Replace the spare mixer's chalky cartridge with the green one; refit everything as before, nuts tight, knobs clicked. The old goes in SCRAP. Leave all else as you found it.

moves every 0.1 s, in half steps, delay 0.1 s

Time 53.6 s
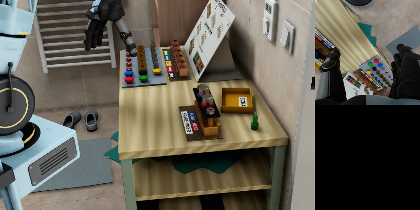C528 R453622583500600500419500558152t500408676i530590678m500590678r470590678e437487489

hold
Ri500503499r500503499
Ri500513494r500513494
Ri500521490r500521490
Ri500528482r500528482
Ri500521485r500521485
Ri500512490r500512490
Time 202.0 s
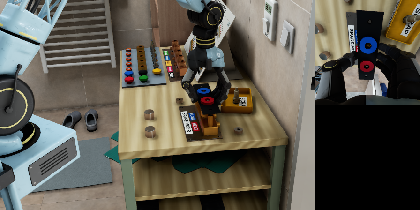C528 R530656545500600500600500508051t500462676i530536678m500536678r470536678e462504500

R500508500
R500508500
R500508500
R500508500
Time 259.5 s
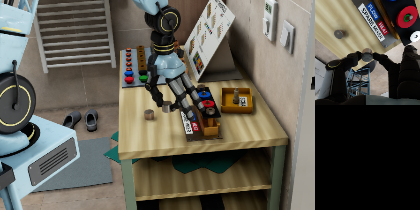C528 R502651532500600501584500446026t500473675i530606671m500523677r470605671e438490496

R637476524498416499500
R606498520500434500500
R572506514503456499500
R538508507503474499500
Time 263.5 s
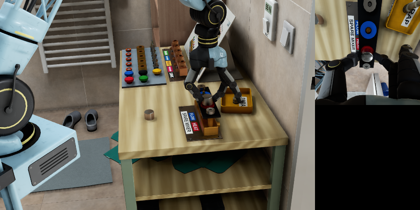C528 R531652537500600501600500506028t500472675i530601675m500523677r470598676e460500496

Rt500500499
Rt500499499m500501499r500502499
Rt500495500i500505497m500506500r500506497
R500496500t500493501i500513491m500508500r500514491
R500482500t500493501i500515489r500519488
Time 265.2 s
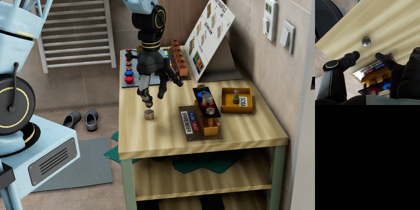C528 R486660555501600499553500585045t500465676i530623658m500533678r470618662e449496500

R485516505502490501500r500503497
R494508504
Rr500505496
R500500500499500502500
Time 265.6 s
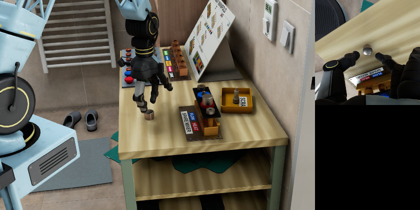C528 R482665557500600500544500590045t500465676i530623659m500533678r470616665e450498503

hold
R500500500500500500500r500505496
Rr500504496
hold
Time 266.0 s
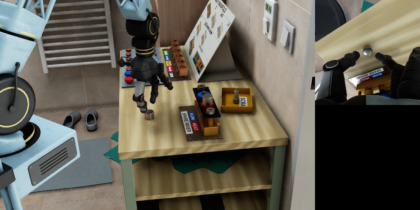C528 R482665557499600500544500590045t500465676i530623659m500533678r470621660e450498503

Rr500504496
R500502500t500501500i500502498m500499500r500504496
R500514500t500502500m500498500r500504496
R500528500t500509498i500499501m500488497r500501499
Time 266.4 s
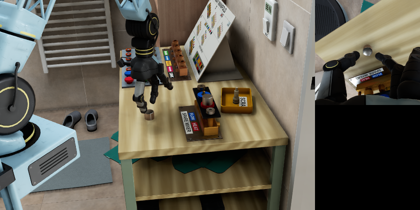C528 R482665557500600500544500590044t500465676i530623659m500533678r470621661e450498503

R503538499t500501500i500502498m500499500r500504496
R502536501t500506499i500501499m500492499r500503497
R500526500t500497501i500503497m500505502r500505496
R498514499i500504496
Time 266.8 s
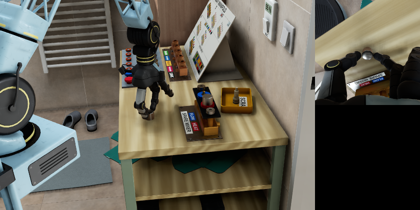C528 R482673557499600500544500590034t500470675i530621660m500527677r470619662e453502507

R498506499
Rr500504496
R500502500r500503497
Rt500499500r500503497
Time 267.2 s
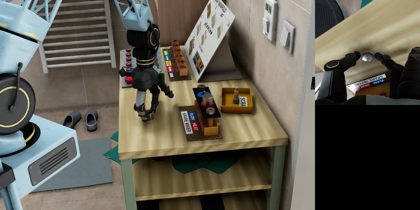C528 R482674557500600500544500590040t500467676i530622660m500531678r470622659e454503508

R500500500r500504496
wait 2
Rt500504500i500503497m500497500r500503497
Rt500505500m500495500
hold
Rt500505500m500495500
Rt500505500m500495500
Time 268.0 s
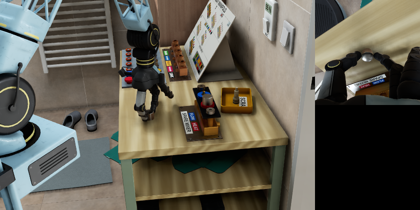C528 R482674557500600500544500590034t500471676i530621660m500527678r470621660e454503508

Rt500501500m500499500
Rt500512496i500502498m500481493r500502498
Rt500524490i500499501m500463482r500499501
R500498500t500534484i500495504m500451472r500495504
R501492498t500533484i500493506r500493506
R504472500500502500500i500492506m500452473r500492506
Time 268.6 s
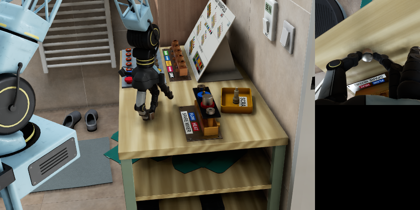C528 R482674557500600500544500590026t500474675i530617663m500524677r470617663e454503508

R513450499500508500500i500493505r500493505
R546418497500528500500t500532485i500495503r500495503
R584398495500552500500
R621396493500574500500
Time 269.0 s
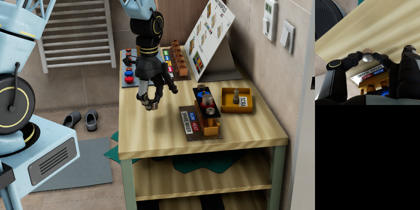C528 R488661556500600500556500583026t500475675i530606672m500524677r470606672e451498503

R641412493499588502500
R647448493499592502500
R639478492500588500500i500505497r500505497
R604502493500566500500
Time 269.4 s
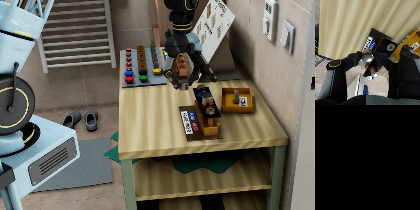C528 R516646555499600500593501536026t500475675i530603674m500524677r470603673e452496498

R566508497501540498500
R534508497499522497500
R518506499499512497500
R509502499
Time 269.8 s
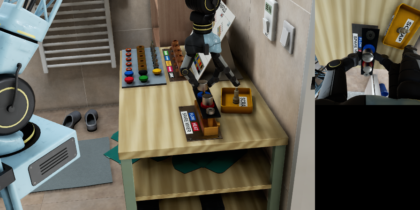C528 R529647554499600500600501508026t500475675i530608671m500524677r470608671e457502502

R504500500501502498500
hold
hold
hold
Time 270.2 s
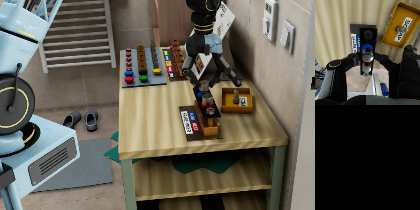C528 R530647554500600500600500506026t500475675i530608671m500524677r470608671e458502503

hold
R499502502
R499504502
R499510502
R500514500
R500516500
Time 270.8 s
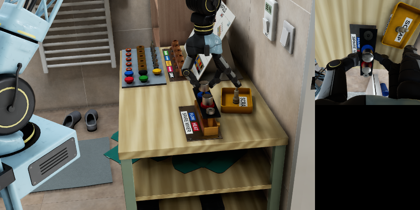C528 R530648554500600500600500507026t500475675i530608671m500524677r470608671e458503503

R500512500
R500506500
R500502500
hold
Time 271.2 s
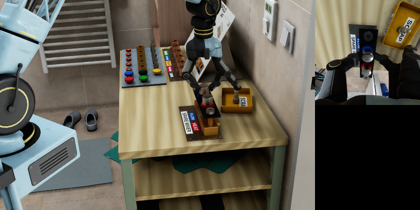C528 R530651554500600500600500507026t500475675i530608671m500524677r470608671e459504504

hold
R500506500
R500512500
R500516500
R501518498
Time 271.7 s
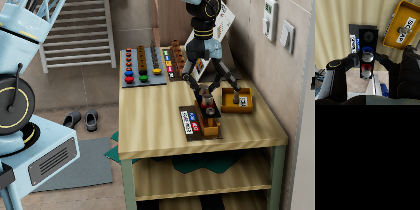C528 R530652554500600500600500507026t500475675i530608671m500524677r470608671e459504505

R501524498
R501528498
R501528498
hold
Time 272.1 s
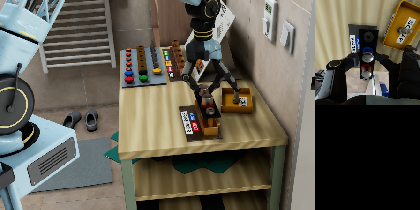C528 R530652554501600501600499507026t500475674i530608671m500524677r470608670e460505505

hold
R501516498
R501506498
R501500498
R501498498
R501496498
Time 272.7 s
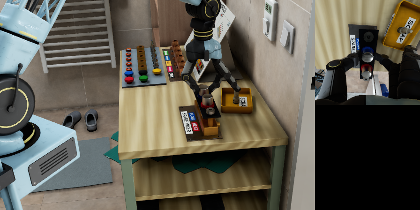C528 R530652554500600500600500507026t500475674i530608671m500524677r470608670e459504505

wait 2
R501500498t500517494m500474490
Rt500501500m500499500
Rt500499500m500500501
Rm500501500
Rt500500499
Rt500500499m500500499
Rt500496500i500501499m500504500r500501499
R500496500t500490500i500508494m500510500r500508494
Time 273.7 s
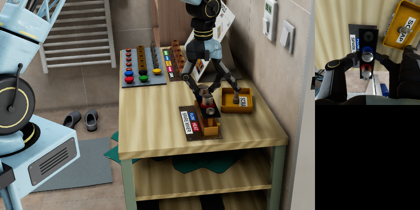C528 R530652554500600500600500507032t500472675i530608671m500527677r470608670e459504505

R500476500t500484501i500511492m500514501r500511492
R500450500t500485501i500511492m500514501r500511492
R500422500t500487501m500511500r500507495
R500408500t500493500i500509492m500507500r500505496
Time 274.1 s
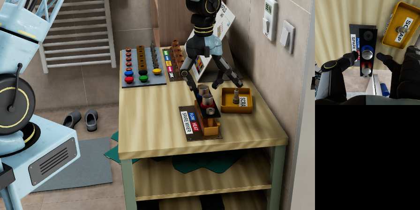C528 R530647554500600500600500507056t500459675i530615665m500539678r470615665e457502503

R500418500t500496500i500505495r500505495
R500444500i500505496r500506495
R500470500i500503497r500505496
R500482500i500503497
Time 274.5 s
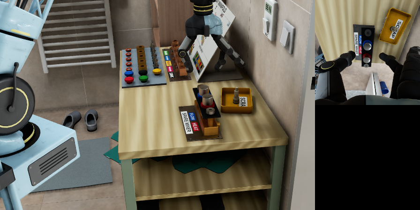C528 R530631554500600501600499506069t500453676i530618663m500545678r470619662e452496498

Ri500505496r500504496
R500496500i500505496
Ri500505496r500504497
Ri500505496r500505496
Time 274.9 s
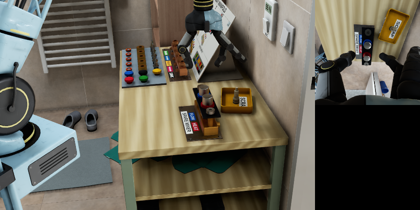C528 R530629554500600500600500507069t500453676i530620661m500545678r470621660e451496497

Rr500504496
Rr500501499
Ri500502498
Rr500503498
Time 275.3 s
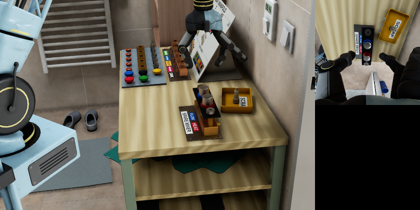C528 R530629554500600500600500507069t500453676i530623659m500545678r470623658e451496497

Ri500503497
Rr500502498
hold
hold
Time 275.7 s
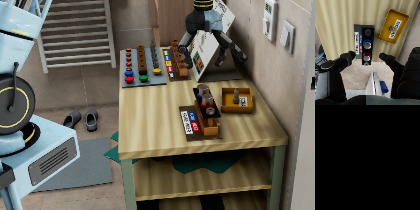C528 R530629554500600500600500507069t500453676i530622659m500545678r470625657e451496497

hold
hold
hold
hold
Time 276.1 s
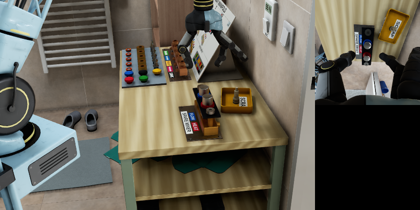C528 R530629554500600500600500507069t500453676i530622659m500545678r470625656e451496497

hold
hold
hold
hold
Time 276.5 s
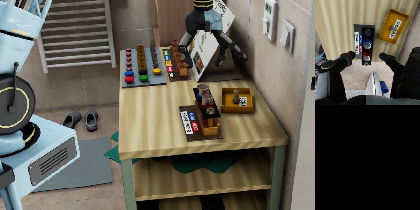C528 R530629554500600500600500507069t500453676i530622659m500545678r470625656e451496497

done
